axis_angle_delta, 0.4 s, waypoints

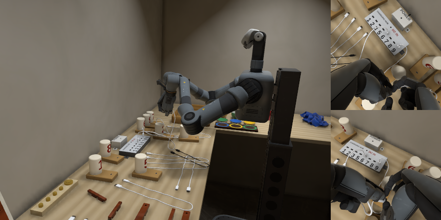R 546 -7 183, -55 22 -81, 84 13 -53, 3, tips 15 31 109, 25 56 110, 6 45 63, -14 43 56. L 545 14 198, 17 -77 -62, -5 -63 77, 0, tips 19 -42 123, 24 -54 124, 6 -58 124, -13 -41 61. Base. Camera 49 1438 607, 32 -91 -26, -94 -34 3

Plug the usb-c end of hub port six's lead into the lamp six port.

right position: 0.0 0.0 0.0; rotation: -0.16 0.33 0.93 0.1; gripper: 1.2; thumb: 0.2 -0.3 -0.1; index: 0.1 1.2 -0.1; middle: 0.0 0.0 0.8; ring: 0.0 -0.1 0.6
left position: 0.0 -0.1 0.0; rotation: -0.33 0.11 -0.94 0.1; thumb: 0.0 -1.5 -0.6; index: -0.1 0.8 -0.3; middle: 0.0 0.8 -0.4; ring: 0.0 -0.1 -0.3
base: 0.0 0.0 0.0
